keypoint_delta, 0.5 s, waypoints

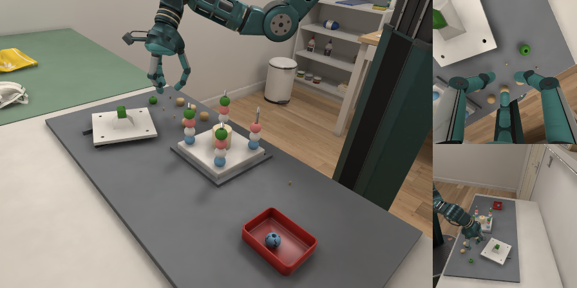R -119 332 776, 0 100 0, 47 0 88, 39, tips 0 -28 153, 24 14 153, -24 14 152. Base. Camera 429, 3 56 83, 100 -5 0

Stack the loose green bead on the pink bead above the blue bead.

R452536545500501504496501496t500500500i500500500m501500500 B500500500
